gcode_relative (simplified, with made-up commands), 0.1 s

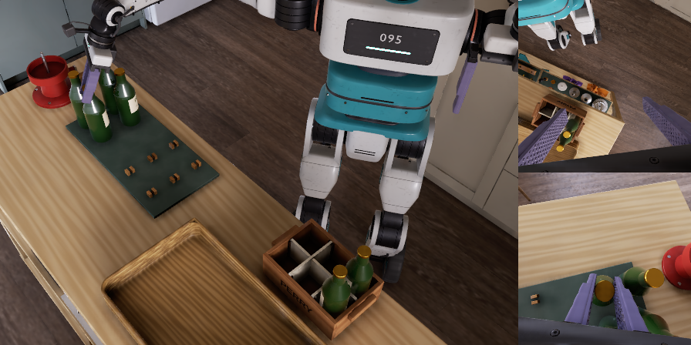R 238 -766 173, 24 -35 -91, -82 -57 0, 29. L 389 207 460, 0 0 -100, 0 100 0, 128. Base. Camera 1216 -39 1140, -64 -16 -75, -24 97 0

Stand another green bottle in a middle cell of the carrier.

T1 G91 G1 X0.0 Y0.1 Z6.0 A0.0 B0.0 C0.0 S0.3
